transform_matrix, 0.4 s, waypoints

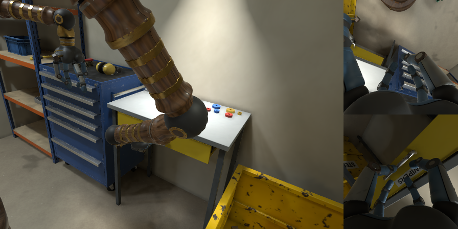R 630 25 784, 88 11 -45, 45 5 89, 36, tips 0 -28 179, 45 0 179, 0 27 179, -45 0 179. L 398 339 1033, 0 0 -100, -99 14 0, 20, tips 0 14 179, 140 0 161, 0 -26 179, -45 0 179. Base. Camera -56 -601 1342, 73 55 -41, 63 -78 8
right matrix: -0.119 0.451 0.885 0.630 0.993 0.052 0.107 0.025 0.002 0.891 -0.454 0.784; gripper: 0.036; thumb: 0.000 -0.028 0.179; index: 0.045 0.000 0.179; middle: 0.000 0.027 0.179; ring: -0.045 0.000 0.179
left matrix: -0.139 -0.990 0.002 0.398 -0.990 0.139 -0.001 0.339 0.001 -0.002 -1.000 1.033; gripper: 0.020; thumb: 0.000 0.014 0.179; index: 0.140 0.000 0.161; middle: 0.000 -0.026 0.179; ring: -0.045 0.000 0.179
base: 0.000 0.000 0.000

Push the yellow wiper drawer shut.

right matrix: -0.120 0.449 0.885 0.636 0.993 0.052 0.108 0.025 0.002 0.892 -0.452 0.785; thumb: 0.000 -0.028 0.178; index: 0.044 0.000 0.178
left middle: 0.000 -0.025 0.179; ring: -0.045 0.000 0.180
